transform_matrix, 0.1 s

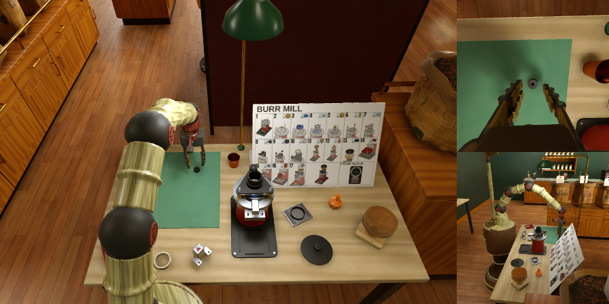R 595 -387 67, -1 0 -100, -45 -89 0, 47. Base. Camera -230 -119 1084, 59 -31 -75, -47 -88 -1
matrix: 0.895 -0.446 -0.007 0.595 -0.446 -0.895 0.002 -0.387 -0.007 0.001 -1.000 0.067; gripper: 0.047
base: 0.000 0.000 0.000

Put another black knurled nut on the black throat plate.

matrix: 0.891 -0.454 -0.008 0.594 -0.454 -0.891 0.003 -0.386 -0.008 0.001 -1.000 0.062
